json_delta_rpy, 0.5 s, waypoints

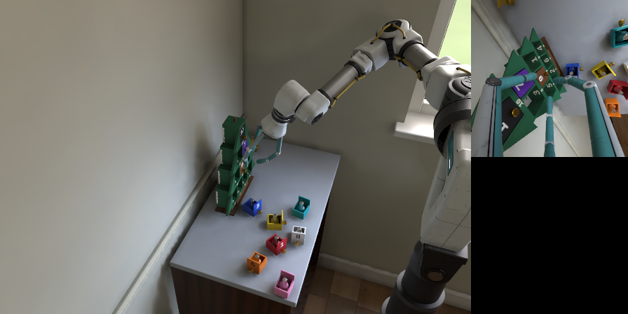R 569 -284 981, 38 2 -92, -50 84 -19, 48, tips 0 -38 199, 13 7 199, -32 19 199. Base. Camera 210 759 1912, 29 -71 -64, -93 -37 -1

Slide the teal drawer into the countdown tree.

{"arm": {"position": {"x": -111.2, "y": -25.3, "z": -41.7}, "rotation": {"roll": 15.6, "pitch": 15.4, "yaw": -17.7}, "grip": 0.28, "thumb": {"thumb_x": 0.0, "thumb_y": 0.2, "thumb_z": 0.0}, "index": {"index_x": 0.4, "index_y": -0.3, "index_z": -0.2}, "middle": {"middle_x": -0.2, "middle_y": 0.4, "middle_z": 0.0}}, "base": {"forward": 0.1, "left": -0.1, "turn_left": 0.0}}
